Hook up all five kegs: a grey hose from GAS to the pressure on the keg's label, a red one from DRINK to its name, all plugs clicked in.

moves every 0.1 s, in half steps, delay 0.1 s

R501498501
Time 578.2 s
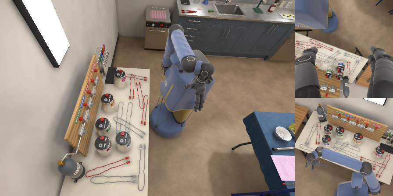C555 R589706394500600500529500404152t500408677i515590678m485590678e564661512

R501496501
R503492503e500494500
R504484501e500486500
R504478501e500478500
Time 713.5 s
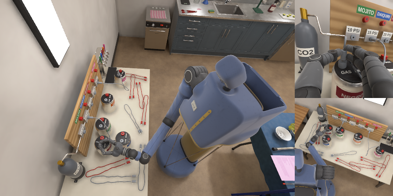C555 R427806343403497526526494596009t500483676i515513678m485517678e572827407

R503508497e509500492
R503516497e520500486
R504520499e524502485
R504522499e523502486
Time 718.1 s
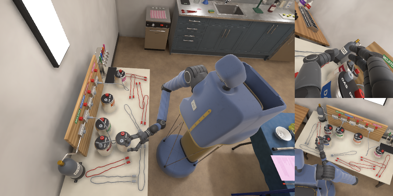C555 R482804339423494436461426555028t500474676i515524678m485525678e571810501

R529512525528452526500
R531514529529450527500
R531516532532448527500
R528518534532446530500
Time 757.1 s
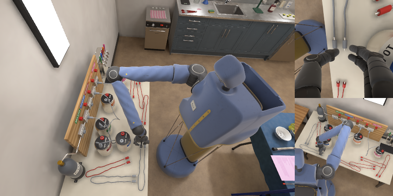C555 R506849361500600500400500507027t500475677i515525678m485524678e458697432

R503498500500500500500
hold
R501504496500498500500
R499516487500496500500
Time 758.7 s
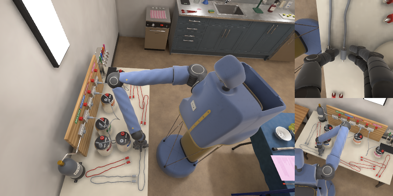C555 R505861357500600500400500501027t500475677i515525678m485524678e459705427

R501502499
R501504499t500505500i500496500
R503506500t500505500i500496500m500496500
Rt500505500i500496501m500496501
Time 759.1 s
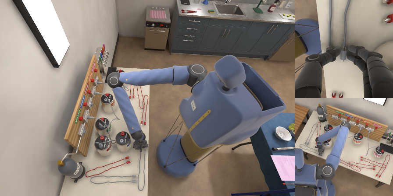C555 R505861357501600500400501501021t500478677i515522678m485521678e459705427

Rt500505500i500496501
Rt500503499i500495500m500495500
Rt500500499i500495500m500501500
Ri500495500
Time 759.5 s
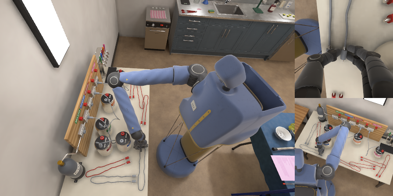C555 R505861357501600500400501501014t500481677i515518678m485518678e459705427

Ri500495500
R504504499
R504502499t500501500i500495500
R504500499t500505498i500497499m500496499
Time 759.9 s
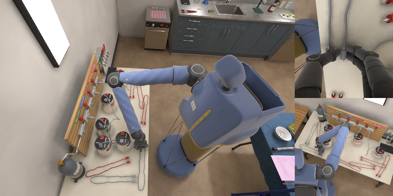C555 R505861357500600500400500501014t500480677i515514678m485518678e459705427

R504496499500498500500t500515494i500490496m500489496
R504486499t500523489i500484492m500482493
R503472500t500525488i500481491m500481492
R503454500
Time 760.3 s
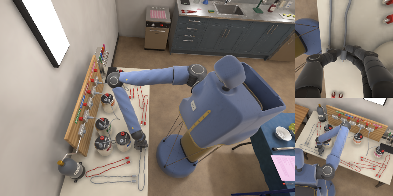C555 R505860357500600500400500500010t500482676i515513678m485517677e458705427

R501444499
R501460499t500523489
hold
R501498499
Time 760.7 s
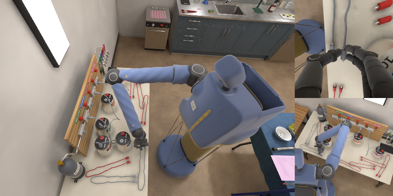C555 R505851357500600500400500501009t500483675i515512678m485517677e458698428

hold
hold
hold
R503496500
hold
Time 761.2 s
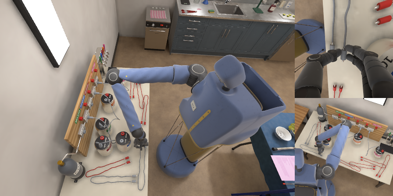C555 R505851357500600500400500501009t500483675i515512678m485517677e458698428

R503498500
hold
R503498500
hold
R504486501506514503500
R507464502513536507500
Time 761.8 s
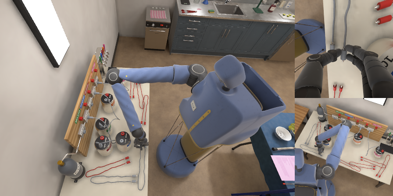C555 R505851357500600500400500501009t500483675i515512678m485517677e458698429

R510448504520556512500e499482453
R510440510522566515500e504482446
R508440520525570515500
R502440528528574515500
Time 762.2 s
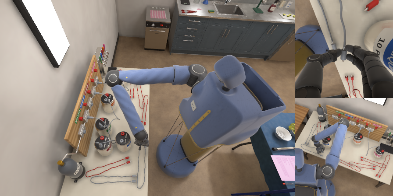C555 R506843358496599509405494529009t500483675i515512678m485517677e458694420

R497440534529578513500e502466462
R492442541529578513500e506450469
R488442542530580510500e507426473
R488444545530578508500e507436490
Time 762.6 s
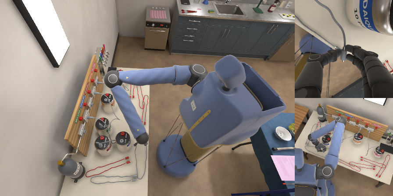C555 R506829366498595532440474576009t500483675i515512678m485517677e459686412

R484442546531576506500e503440511
R481446552531576500500e504450527
R477442551530576496500e499460557
R475440552528574495500e494480586
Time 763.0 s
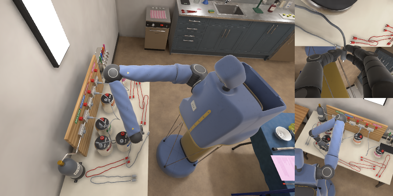C555 R503818377517587547489455588009t500483675i515512678m485517677e460672414

R475436555526572492500e497488600
R477434553523572489500e504466596
R477430553520570486500e510462605
R475422552517570486500e515474625
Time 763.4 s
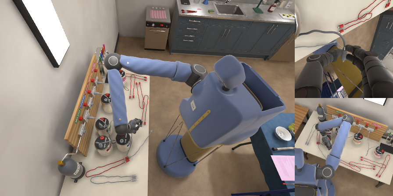C555 R498805389547577544531439573009t500483675i515512678m485517677e460666434

R475420555513568485500e523476639
R475420555510564485500e532474639
R475420552507560487500e540484642
R477420548506558489500e549492645
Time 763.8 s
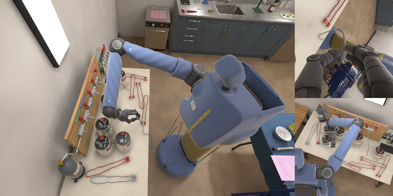C555 R493788400571567521554429545009t500483675i515512678m485517677e465659464

R478420546504554490500e557500645
R478420546503552492500e566504642
R479420545502550493500
R478418543502550493500
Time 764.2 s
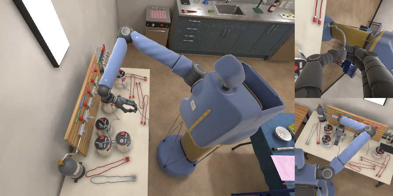C555 R488772410578562491563424519009t500483675i515512678m485517677e478658497

R478418543502548493500
R477414545502548493500
R477412545502550493500
R477410545502550493500e604532608
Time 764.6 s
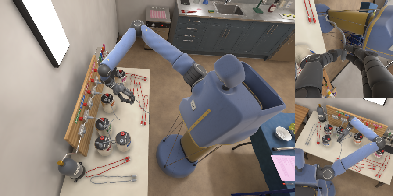C555 R482754419572560464562422495009t500483675i515512678m485517677e497663525

R477408548500550494500e609536598
R474400548500552492500e609546589
R474398548500554492500e610554582
R474400545500552492500
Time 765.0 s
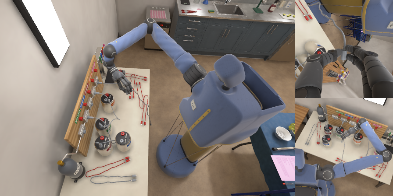C555 R476737428558557442554420475009t500483675i515512678m485517677e521671548

R478406541499550490500
R481412535497546489500
R484418532499544490500
R488426525499542490500
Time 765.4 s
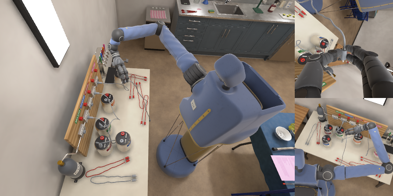C555 R470714438533554422533416456009t500483675i515512678m485517677e541682560

R491430520499540490500
R494436517497536491500
R496442513497534491500
R498452507497532491500
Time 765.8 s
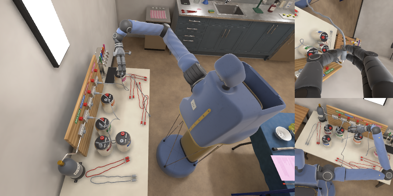C555 R466701443515552416515415450009t500483675i515512678m485517677e553690565

R500460503499528493500e528532506
R503474500499518496500
R504488499
hold
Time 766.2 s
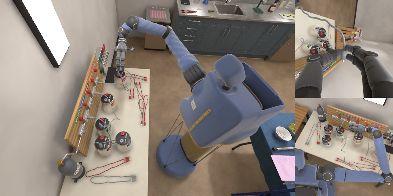C555 R465692445498551414499414449009t500483675i515512678m485517677e559696566

hold
hold
hold
hold
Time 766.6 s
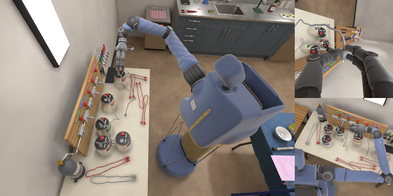C555 R465691445498550414498414450009t500483675i515512678m485517677e559696567

R504496496
hold
hold
hold
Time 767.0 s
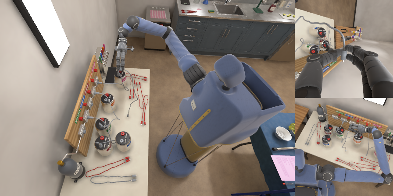C555 R465691445498550414499414450009t500483675i515512678m485517677e559696567

hold
hold
hold
hold
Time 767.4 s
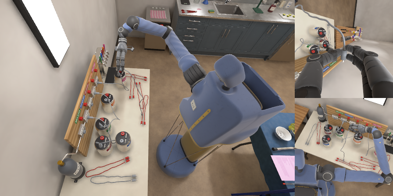C555 R465691445498550414499414450009t500483675i515512678m485517677e559696567

hold
hold
hold
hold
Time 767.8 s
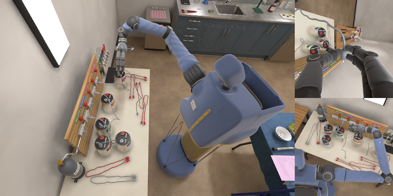C555 R465691445498550414499414450009t500483675i515512678m485517677e559696567

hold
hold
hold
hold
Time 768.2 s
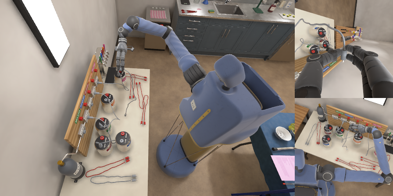C555 R465691445498550414499414450009t500483675i515512678m485517677e559696567

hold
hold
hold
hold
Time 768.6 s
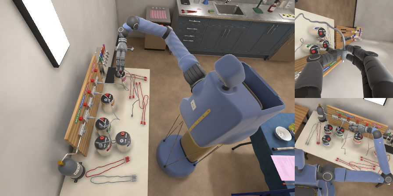C555 R465691445498550414499414450009t500483675i515512678m485517677e559696567

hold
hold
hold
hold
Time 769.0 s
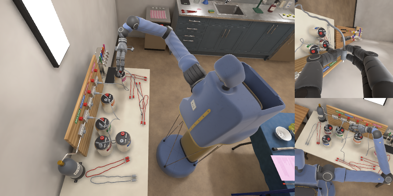C555 R465691445498550414499414450009t500483675i515512678m485517677e559696567

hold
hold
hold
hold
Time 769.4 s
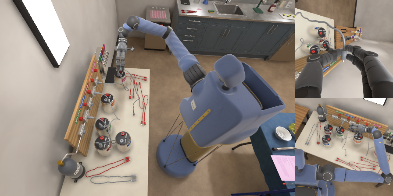C555 R465691445498550414499414450009t500483675i515512678m485517677e559696567

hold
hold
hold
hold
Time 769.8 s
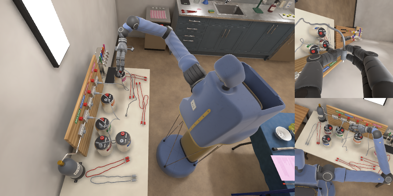C555 R465691445498550414499414450009t500483675i515512678m485517677e559696567

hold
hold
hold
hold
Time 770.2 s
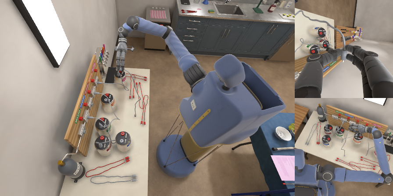C555 R465691445498550414499414450009t500483675i515512678m485517677e559696567

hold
R504518499
R504544499
R504568499
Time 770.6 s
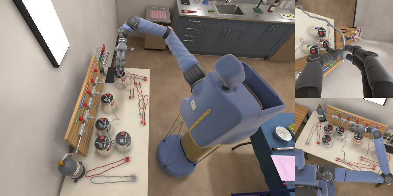C555 R465693445498550414499414450009t500483675i515512678m485517677e559696567

R501584496504500499500
R489598491518500499500
R472604485533500499500
R455604479538500499500
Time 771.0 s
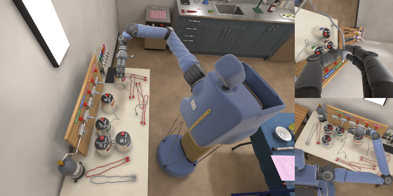C555 R464711444499555416498416445009t500483675i515512678m485517677e561697567

R445602478538500499500
R442598478538498499500e407436462
R437596478538500499500e402428456
R435592476537500501500e396430442
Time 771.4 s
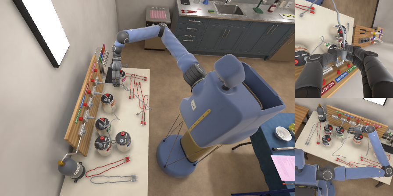C555 R454732441500572431498431428009t500483675i515512678m485517677e543685561

R435596476537500501500e394438433
R432594476537500501500e388446422
R430590476537502501500e388456416
R430592476537500501500e386464405
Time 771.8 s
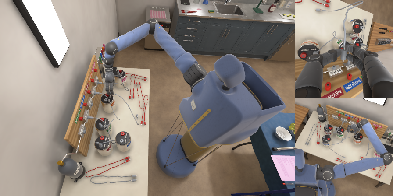C555 R440753437502588452498452412009t500483675i515512678m485517677e520671547

R431592478537500501500e387466392
R434584478535500502500
R438572482531500503500
R446562485528500503500
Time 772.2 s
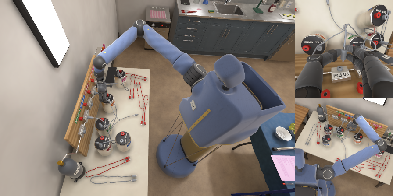C555 R423776432503598479499479402009t500483675i515512678m485517677e497664525

R453552489524500502500
R459538492521502502500
R468526495517502503500e459500437
R482510495e475498460
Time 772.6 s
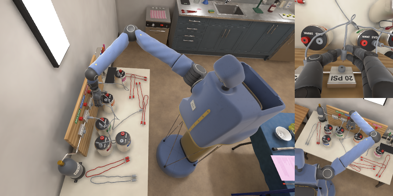C555 R413788431503600494499494400009t500483675i515512678m485517677e482664506

R497500497
R504496499501500501500
hold
R500496497
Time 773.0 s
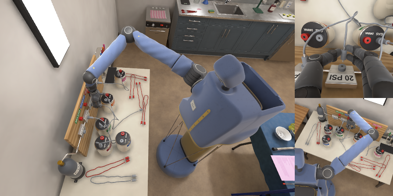C555 R410791430502600500499500400009t500483675i515512678m485517677e480663502

R490494501500498500500
R480492503
R479494504500498500500
R484498501
